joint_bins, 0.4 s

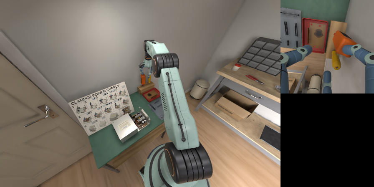R joints 27 52 46 2 78 -5, 595 -301 257, -1 0 -100, 93 -38 -1, 68, tips 0 -42 147, 36 21 147, -36 21 146. Torso joints 317. Base. Camera 34 165 769, 56 -39 -73, -57 -82 0

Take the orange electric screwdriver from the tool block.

121 163 58 127 163 63 122 128 128 128 128 128 128 128 128 128 128 128 128 128
